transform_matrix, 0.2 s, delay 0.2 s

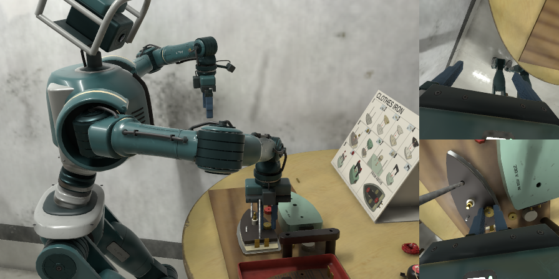R 440 -174 831, 0 1 -100, 99 -13 0, 20. L 340 297 1008, 0 1 -100, 0 -100 -1, 110. Base. Camera 203 -1235 1467, 9 93 -35, 99 -10 -4
right matrix: 0.135 0.991 -0.001 0.440 0.991 -0.135 0.008 -0.174 0.008 -0.002 -1.000 0.831; gripper: 0.020
left matrix: 1.000 -0.001 -0.002 0.340 -0.001 -1.000 0.006 0.297 -0.002 -0.006 -1.000 1.008; gripper: 0.110
base: 0.000 0.000 0.000

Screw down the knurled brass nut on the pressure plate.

right matrix: 0.858 0.514 0.002 0.440 0.514 -0.858 0.004 -0.173 0.004 -0.002 -1.000 0.831; gripper: 0.000
left matrix: 1.000 -0.001 -0.003 0.340 -0.001 -1.000 0.006 0.297 -0.003 -0.006 -1.000 1.008
